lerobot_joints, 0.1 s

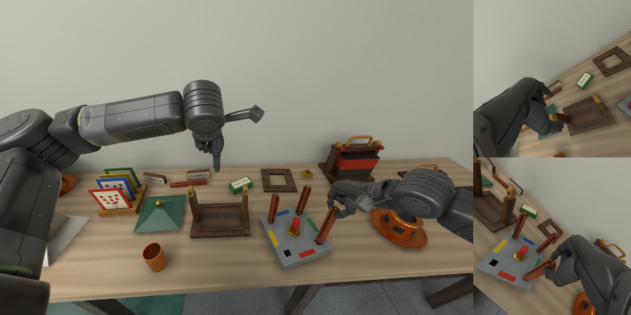R joints 71 63 -73 118 66 -58 32, 458 -201 214, 1 6 -100, 89 46 4, 7, tips 15 31 124, 16 60 125, 6 45 63, -10 42 56, -22 42 51. L joints 101 40 -83 113 66 -101 89, 470 155 340, -1 0 -100, -94 -35 1, 38, tips 15 -11 124, 15 -83 126, 6 -43 74, -10 -40 66, -22 -39 60. Torso joints 353. Base. Camera 81 16 659, 78 16 -61, 20 -98 0
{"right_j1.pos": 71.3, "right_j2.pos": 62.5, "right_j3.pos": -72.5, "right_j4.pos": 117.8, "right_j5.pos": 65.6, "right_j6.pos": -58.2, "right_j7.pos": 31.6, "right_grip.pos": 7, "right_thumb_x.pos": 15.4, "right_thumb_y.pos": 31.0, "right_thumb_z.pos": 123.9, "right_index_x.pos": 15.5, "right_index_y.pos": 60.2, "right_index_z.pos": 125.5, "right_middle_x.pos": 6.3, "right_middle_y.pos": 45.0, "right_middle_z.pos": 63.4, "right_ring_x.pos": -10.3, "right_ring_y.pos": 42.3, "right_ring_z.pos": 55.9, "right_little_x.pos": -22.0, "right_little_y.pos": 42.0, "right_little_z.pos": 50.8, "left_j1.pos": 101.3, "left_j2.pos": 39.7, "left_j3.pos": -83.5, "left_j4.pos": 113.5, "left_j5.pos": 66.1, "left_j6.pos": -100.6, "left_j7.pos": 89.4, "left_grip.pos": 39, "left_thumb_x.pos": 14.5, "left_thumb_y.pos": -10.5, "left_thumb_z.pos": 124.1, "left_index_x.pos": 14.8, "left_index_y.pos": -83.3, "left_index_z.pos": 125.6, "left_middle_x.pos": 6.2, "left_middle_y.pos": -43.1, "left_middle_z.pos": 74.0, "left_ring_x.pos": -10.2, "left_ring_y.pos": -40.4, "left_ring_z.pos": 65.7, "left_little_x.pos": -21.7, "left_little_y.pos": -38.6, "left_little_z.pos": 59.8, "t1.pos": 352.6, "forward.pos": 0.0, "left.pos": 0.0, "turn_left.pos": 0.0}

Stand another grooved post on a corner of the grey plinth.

{"right_j1.pos": 71.7, "right_j2.pos": 62.6, "right_j3.pos": -74.3, "right_j4.pos": 117.7, "right_j5.pos": 64.6, "right_j6.pos": -57.1, "right_j7.pos": 32.5, "right_grip.pos": 0, "right_thumb_x.pos": 16.5, "right_thumb_y.pos": 44.7, "right_thumb_z.pos": 119.9, "right_index_x.pos": 17.6, "right_index_y.pos": 46.5, "right_index_z.pos": 120.4, "right_middle_x.pos": 6.3, "right_middle_y.pos": 45.0, "right_middle_z.pos": 63.3, "right_ring_x.pos": -10.5, "right_ring_y.pos": 42.6, "right_ring_z.pos": 55.7, "right_little_x.pos": -21.6, "right_little_y.pos": 42.0, "right_little_z.pos": 50.6, "left_j1.pos": 101.2, "left_j2.pos": 39.7, "left_j3.pos": -83.5, "left_j4.pos": 113.5, "left_j5.pos": 66.0, "left_j6.pos": -100.5, "left_j7.pos": 89.4, "left_grip.pos": 39, "left_thumb_x.pos": 14.8, "left_thumb_y.pos": -11.0, "left_thumb_z.pos": 124.0, "left_index_x.pos": 14.6, "left_index_y.pos": -83.8, "left_index_z.pos": 125.5, "left_middle_x.pos": 6.0, "left_middle_y.pos": -43.5, "left_middle_z.pos": 73.7, "left_ring_x.pos": -10.3, "left_ring_y.pos": -40.4, "left_ring_z.pos": 65.6, "left_little_x.pos": -21.4, "left_little_y.pos": -38.6, "left_little_z.pos": 59.9, "t1.pos": 353.2, "forward.pos": 0.0, "left.pos": 0.0, "turn_left.pos": 0.0}
